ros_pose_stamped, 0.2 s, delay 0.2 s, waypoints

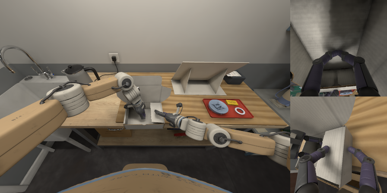R 418 -95 84, 69 46 -56, 11 -83 -55, 49, tips 0 -33 145, 0 33 147. L 430 6 32, 6 -25 -97, 100 3 6, 0, tips 0 3 145, 0 -6 145. Base. Head 0 48. Camera 94 -2 594, 67 0 -75, 0 -100 0
right_pose: {position: {x: 0.4176, y: -0.0954, z: 0.0838}, orientation: {x: -0.881, y: 0.057, z: -0.373, w: 0.286}}
right_gripper: {position: 0.0492}
right_thumb: {thumb_x: 0.0000, thumb_y: -0.0328, thumb_z: 0.1452}
right_index: {index_x: 0.0000, index_y: 0.0330, index_z: 0.1470}
left_pose: {position: {x: 0.4296, y: 0.0059, z: 0.0319}, orientation: {x: 0.692, y: 0.709, z: -0.070, w: 0.111}}
left_gripper: {position: 0.0000}
left_thumb: {thumb_x: 0.0000, thumb_y: 0.0032, thumb_z: 0.1446}
left_index: {index_x: 0.0000, index_y: -0.0064, index_z: 0.1450}
base: {forward: 0.0000, left: 0.0000, turn_left: 0.000}
head: {pan: 0.002, tilt: 0.839}

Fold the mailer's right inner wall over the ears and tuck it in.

right_pose: {position: {x: 0.4165, y: -0.0900, z: 0.0718}, orientation: {x: -0.908, y: -0.010, z: -0.390, w: 0.151}}
right_gripper: {position: 0.0506}
right_thumb: {thumb_x: 0.0000, thumb_y: -0.0327, thumb_z: 0.1462}
right_index: {index_x: 0.0000, index_y: 0.0323, index_z: 0.1461}
left_pose: {position: {x: 0.4283, y: 0.0062, z: 0.0274}, orientation: {x: 0.698, y: 0.704, z: -0.069, w: 0.111}}
left_thumb: {thumb_x: 0.0000, thumb_y: -0.0220, thumb_z: 0.1278}
left_index: {index_x: 0.0000, index_y: 0.0300, index_z: 0.1191}
base: {forward: 0.0000, left: 0.0000, turn_left: -0.001}
head: {pan: 0.003, tilt: 0.837}
